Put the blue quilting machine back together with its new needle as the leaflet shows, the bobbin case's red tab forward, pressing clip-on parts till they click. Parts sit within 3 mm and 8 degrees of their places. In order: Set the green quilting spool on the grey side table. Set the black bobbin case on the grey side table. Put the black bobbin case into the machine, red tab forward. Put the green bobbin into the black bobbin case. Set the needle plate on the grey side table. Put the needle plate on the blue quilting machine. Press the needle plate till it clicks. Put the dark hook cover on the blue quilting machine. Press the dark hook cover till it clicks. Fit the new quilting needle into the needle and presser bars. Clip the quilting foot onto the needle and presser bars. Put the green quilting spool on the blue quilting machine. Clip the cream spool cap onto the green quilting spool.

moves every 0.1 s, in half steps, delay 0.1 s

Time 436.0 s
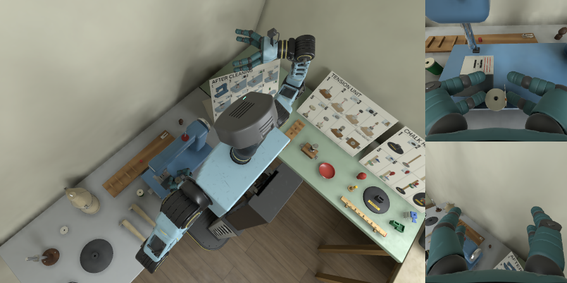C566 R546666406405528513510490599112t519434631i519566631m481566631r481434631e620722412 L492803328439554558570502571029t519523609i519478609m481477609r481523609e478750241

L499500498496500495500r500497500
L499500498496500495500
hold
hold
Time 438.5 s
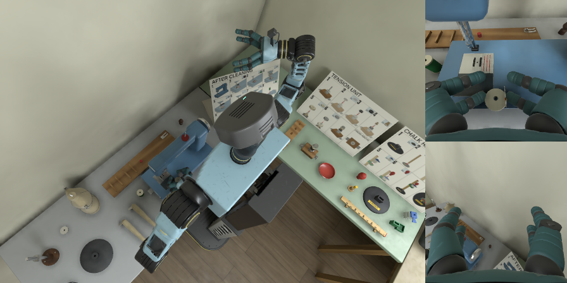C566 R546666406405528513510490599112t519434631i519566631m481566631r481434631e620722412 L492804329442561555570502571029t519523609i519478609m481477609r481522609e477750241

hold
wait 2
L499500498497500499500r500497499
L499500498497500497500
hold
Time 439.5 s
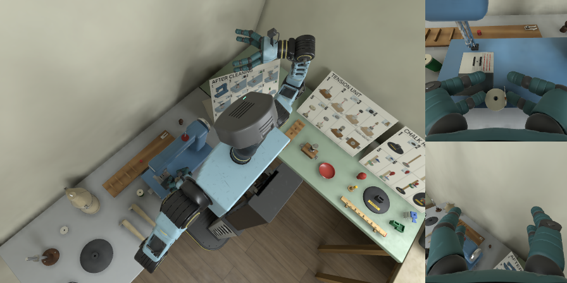C566 R546666406405528513510490599112t519434631i519566631m481566631r481434631e620722412 L492804328444564553570502571029t519523609i519478609m481477609r481522609e477750241

hold
Lr500497499
hold
hold
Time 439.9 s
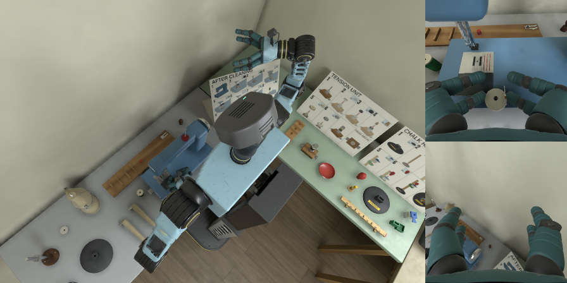C566 R546666406405528513510490599112t519434631i519566631m481566631r481434631e620722412 L492804328444564553570502571029t519523609i519478609m481477609r481523609e477750241

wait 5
L500500500499500498500m500504499
L500500500497500497500
hold
L499500498496500495500r500497499
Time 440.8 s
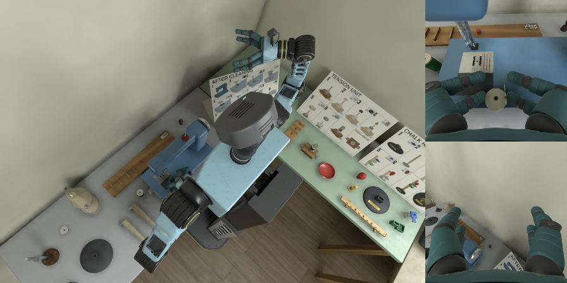C566 R546666406405528513510490599112t519434631i519566631m481566631r481434631e620722412 L492804329445565552570502571029t519523609i519478609m481478609r481523609e477750241

L499502498496500495500m500503499
hold
hold
hold
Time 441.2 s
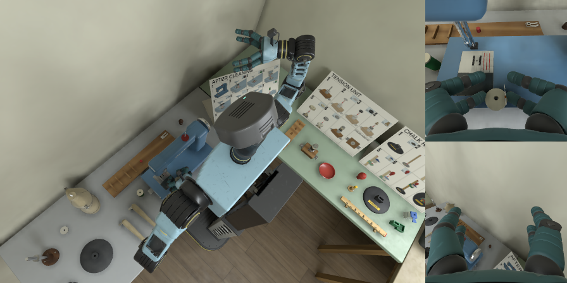C566 R546666406405528513510490599112t519434631i519566631m481566631r481434631e620722412 L491804329446567551570502571029t519523609i519478609m481478609r481523609e476750241

hold
hold
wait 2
Lm500503498r500496499
hold
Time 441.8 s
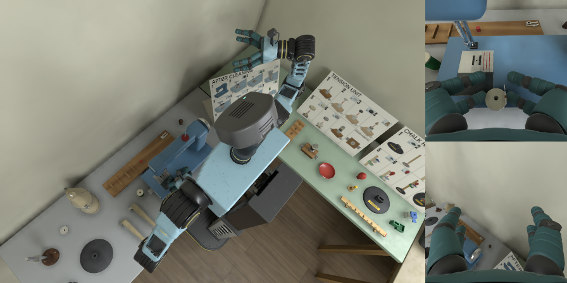C566 R546666406405528513510490599112t519434631i519566631m481566631r481434631e620722412 L492804329446567551570502571029t519523609i519478609m481478609r481523609e476750241

hold
hold
L501500497
L503500497
L504500494r500497498
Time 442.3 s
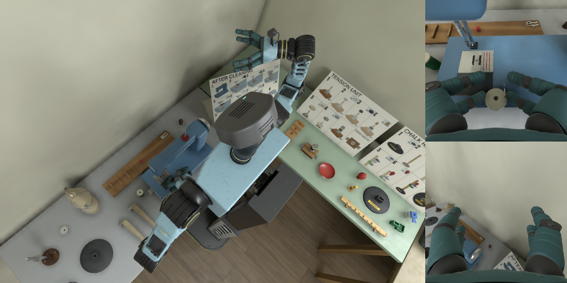C566 R546666406405528513510490599112t519434631i519566631m481566631r481434631e620722412 L492804329446567551570502571029t519523609i519478609m481477609r481522610e476750241

L506500493
L506500493
L506500493e497500503
L505500491
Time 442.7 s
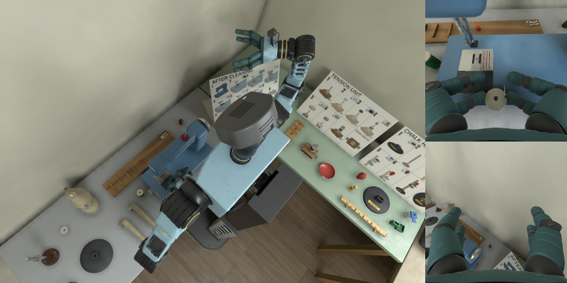C566 R546666406405528513510490599112t519434631i519566631m481566631r481434631e620722412 L492804328446567551570502571029t519523609i519478609m481478609r481523609e477750241

L505500491499500498500
hold
L504500494497500497500
L503502497496500495500
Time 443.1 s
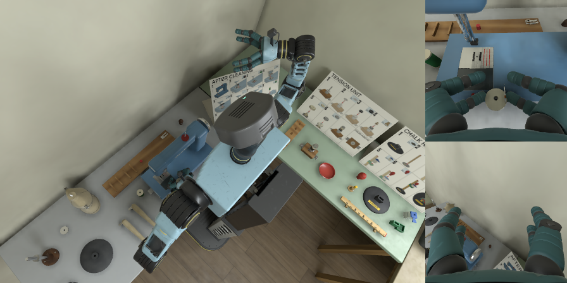C566 R546666406405528513510490599112t519434631i519566631m481566631r481434631e620722412 L493805327447568551570502571029t519523609i519478609m481478609r481523609e476750241

hold
L499500498497500497500r500497498
L499500498
hold
